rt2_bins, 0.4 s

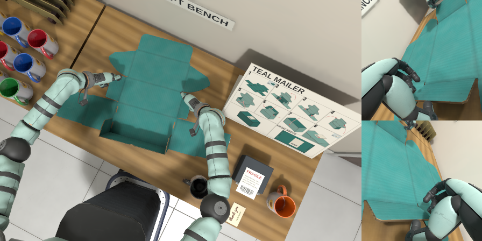R 660 -146 43, 9 10 -99, 60 79 13, 23, tips 13 15 89, 14 66 91, 5 37 62. L 646 179 40, 9 -10 -99, -66 74 -13, 25, tips 12 -14 90, 13 -66 91, 6 -36 62. Base. Camera 478 -181 1090, 10 4 -99, 31 -95 -1

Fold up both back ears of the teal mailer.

0 126 157 135 124 132 136 180 127 126 129 128 128 128 128 128 128 128 99 136 134 132 119 184 127 128 128 128 128 128 128 128 128 128 128 128
